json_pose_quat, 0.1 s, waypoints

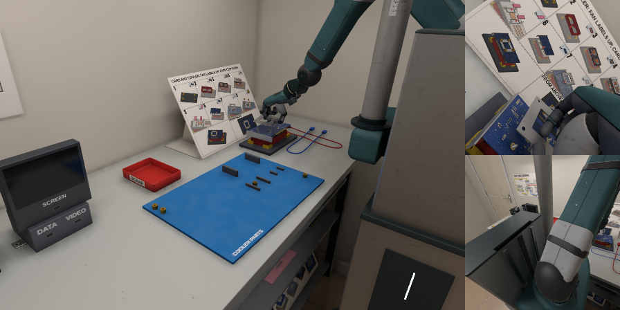R 159 558 99, 16 9 -98, 0 100 9, 5, tips 18 32 107, 18 59 108, 7 45 63. Base. Camera -797 25 478, 72 54 -43, 60 -80 2
{"arm": {"position": [0.159, 0.558, 0.099], "rotation": [0.082, 0.004, 0.996, 0.045], "gripper": 0.005, "thumb": [0.018, 0.032, 0.107], "index": [0.018, 0.059, 0.108], "middle": [0.007, 0.045, 0.063]}, "base": [0.000, 0.000, 0.000]}

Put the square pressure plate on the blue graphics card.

{"arm": {"position": [0.162, 0.558, 0.098], "rotation": [0.084, 0.002, 0.995, 0.046], "gripper": 0.001, "thumb": [0.017, 0.034, 0.105], "index": [0.019, 0.053, 0.105]}, "base": [0.017, 0.000, -0.001]}
